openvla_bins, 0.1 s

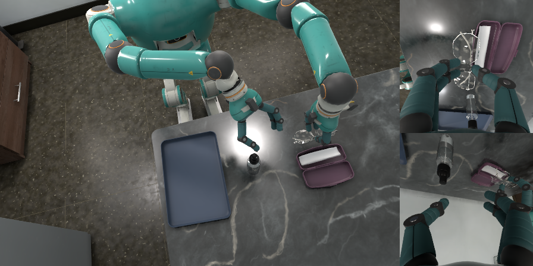R 179 8 752, 57 71 40, 71 -68 19, 66, tips 0 -42 145, 12 41 146, -12 41 146. L 344 -2 821, 16 41 90, 23 87 -44, 20, tips 0 18 145, 12 -19 146, -12 -18 146. Camera 893, -15 -41 -90

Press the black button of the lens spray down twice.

128 131 135 128 128 128 134 128 128 128 128 128 128 128 128 128 128 128 128 128 128 128 10 128 128 128 128 128 128 128 128 128
